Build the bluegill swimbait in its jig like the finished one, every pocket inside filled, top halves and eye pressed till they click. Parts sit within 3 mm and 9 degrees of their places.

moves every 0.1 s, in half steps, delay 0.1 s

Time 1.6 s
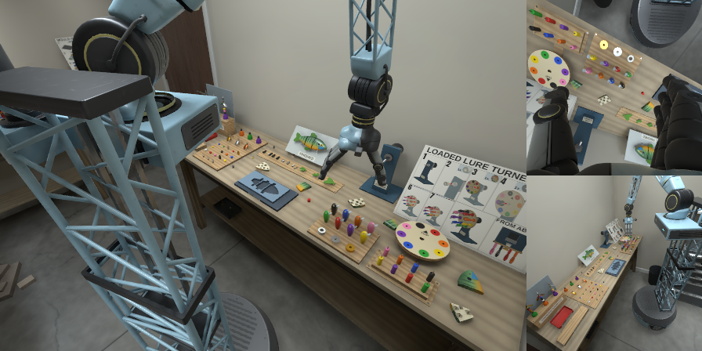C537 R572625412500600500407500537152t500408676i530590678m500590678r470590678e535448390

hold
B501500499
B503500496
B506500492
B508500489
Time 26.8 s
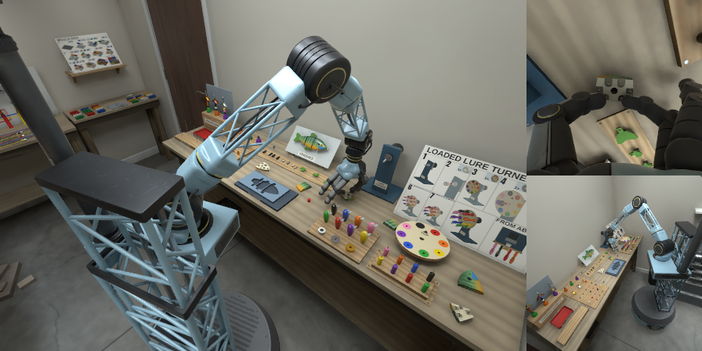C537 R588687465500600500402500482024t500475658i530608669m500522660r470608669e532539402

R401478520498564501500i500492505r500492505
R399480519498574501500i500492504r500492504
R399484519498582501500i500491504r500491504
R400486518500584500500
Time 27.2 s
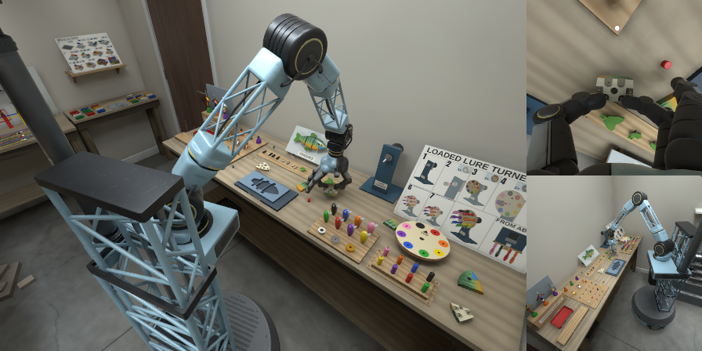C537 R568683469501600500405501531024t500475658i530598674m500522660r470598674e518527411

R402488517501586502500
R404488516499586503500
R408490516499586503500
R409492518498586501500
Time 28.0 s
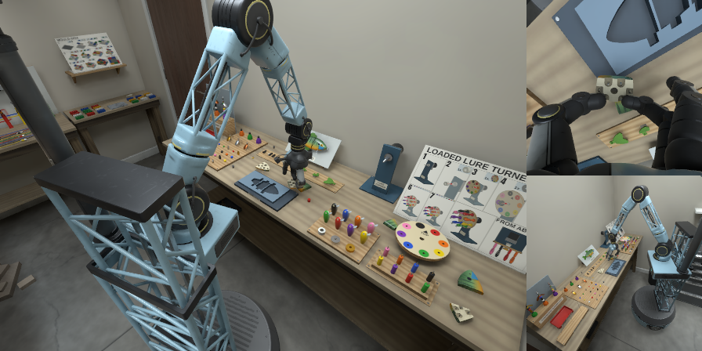C537 R530680476500600500496500600024t500475658i530595676m500522660r470595676e488514428

R407496517500576500500
R407498517500574500500
R405500518499570503500
R407504517499564503500
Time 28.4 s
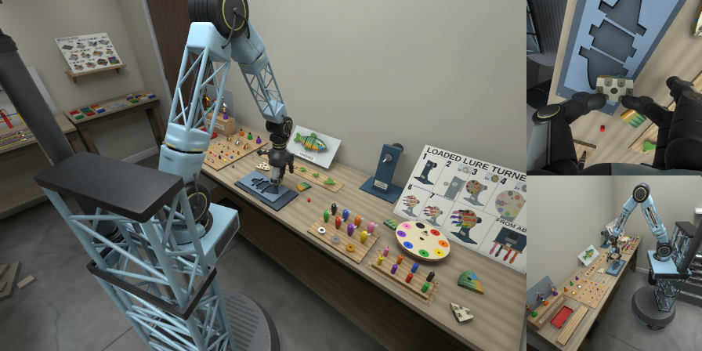C537 R511679480500600500547500588024t500475658i530595676m500522660r470595676e473511434

R421510514500550500500
R441518510500534500500
R469514506500516500500
R489506501
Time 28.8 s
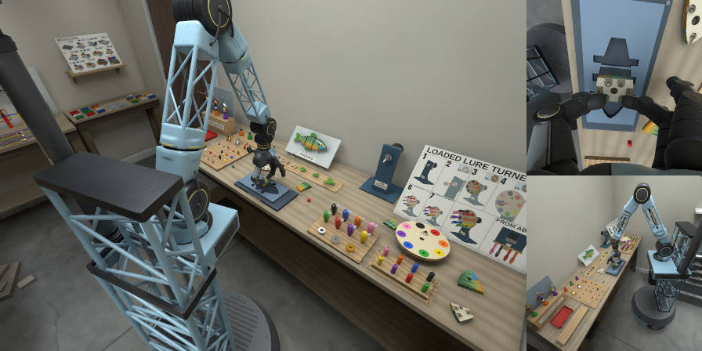C537 R499682482500600500568500573024t500475658i530595676m500522660r470595676e466511438

hold
hold
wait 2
R500500500500502500500
R502500499
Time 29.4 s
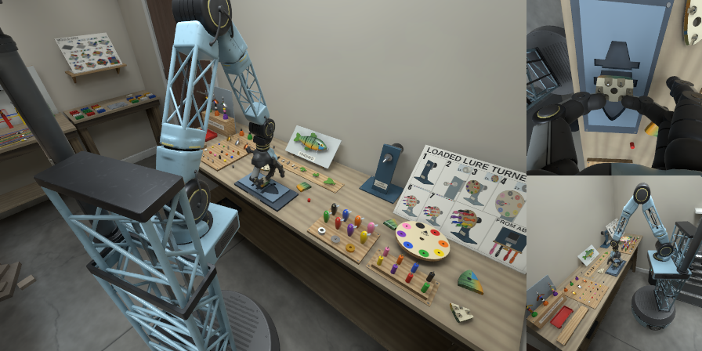C537 R498682482500600500568500573024t500475658i530595676m500522660r470595676e466511438

hold
hold
hold
R499506503505500504500
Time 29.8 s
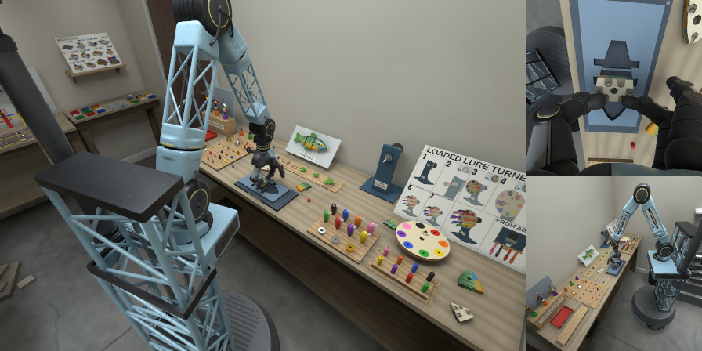C537 R499682482500600500569500573024t500475658i530595676m500522660r470595676e466511438

R499512503507500508500
R501516502508500510500
R500516504509500509500
R499512503
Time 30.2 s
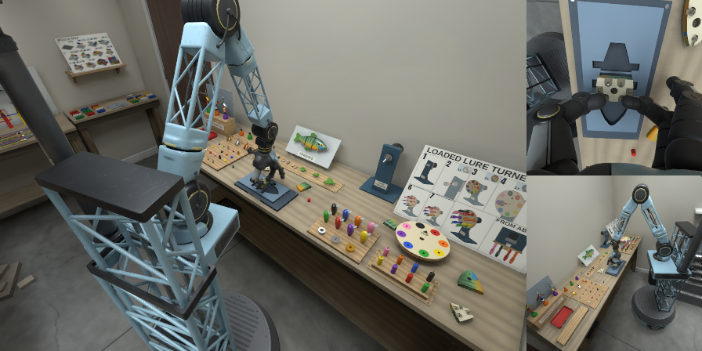C537 R498685483495600505569500573024t500475658i530595676m500522660r470595676e473512437

R500510500
R499506498501500502500
R501504497
R503504496496500497500
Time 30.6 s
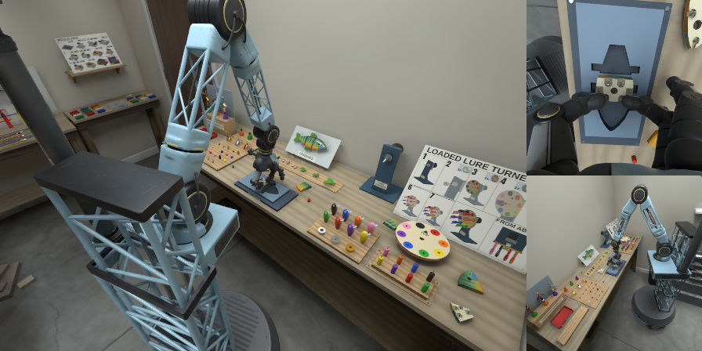C537 R498686483494600506569500573024t500475658i530595676m500522660r470595676e476513436

R500506500493500492500
R497510504491500491500
R497512504492500490500
R499508503494500494500
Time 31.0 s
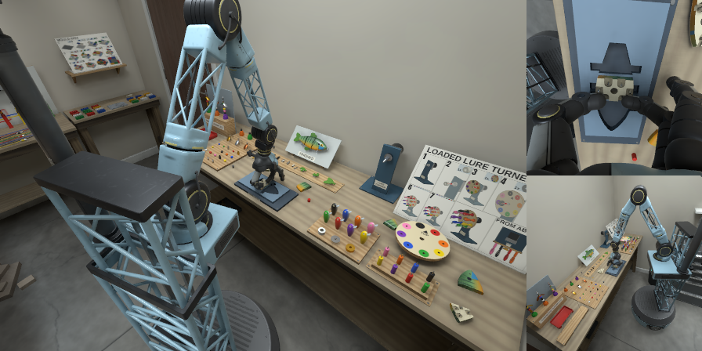C537 R498688483498600501569500572024t500475658i530595676m500522660r470595676e470515442

hold
R500500500499500498500
hold
hold
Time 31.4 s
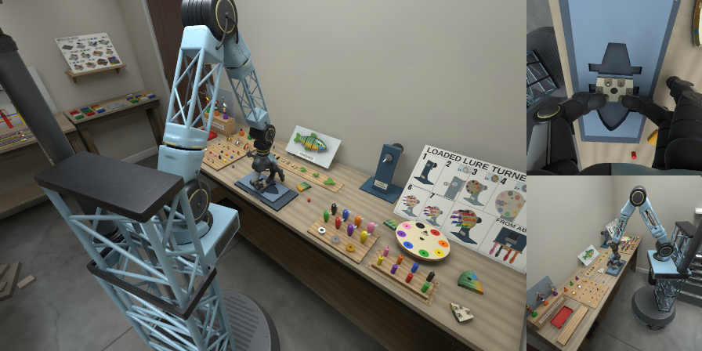C537 R498688483500600500569500572024t500475658i530595676m500522660r470595676e468515444

hold
Rt500506497m500490496
Rt500500501m500499500
Rt500499500m500501500
Rt500499500
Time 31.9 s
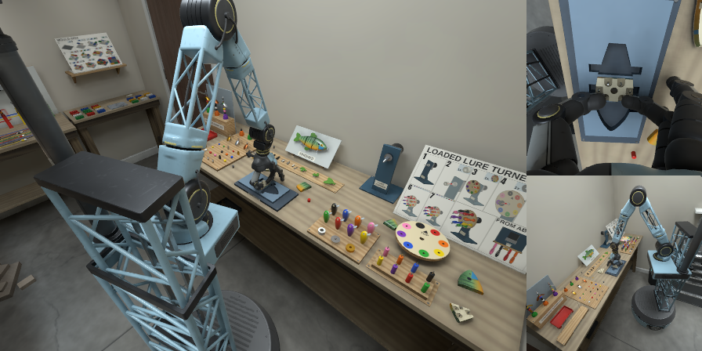C537 R498689483500600500569500572025t500474658i530595676m500523660r470595676e468515444

R500502500t500498500m500502500
Ri500502499m500502500r500502499
Rt500496500m500504500
Rt500495500m500503500
hold
Rt500497500
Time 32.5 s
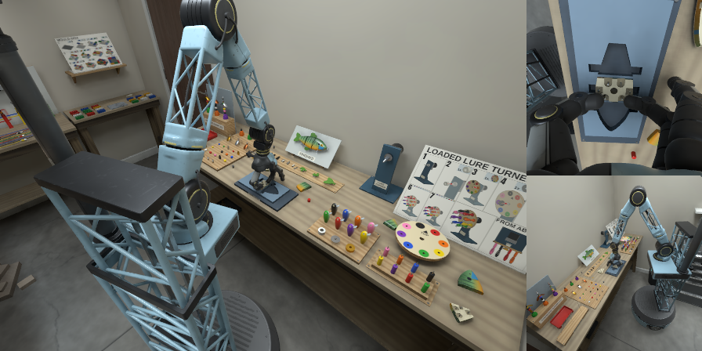C537 R498689483500600500569500572032t500470658i530597675m500526660r470597675e468515444

R500490504500492500500t500498500m500501500
R499470514500480500500
R497462531500458500500t500501500i500509495r500510495
R494468547502432499500t500502500i500515492r500515492
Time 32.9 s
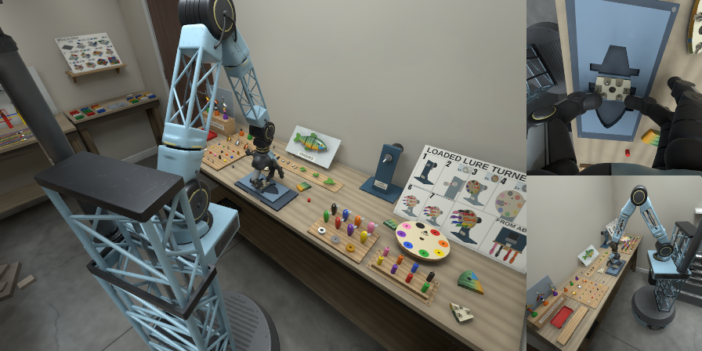C537 R498684486500600500558500582034t500469658i530599674m500526660r470599674e467513441

R493482554502414499500i500520488r500520488
R495488553503408501500r500517489
R495492549503406501500i500511492r500511491
R497496548503406501500i500508494r500506495
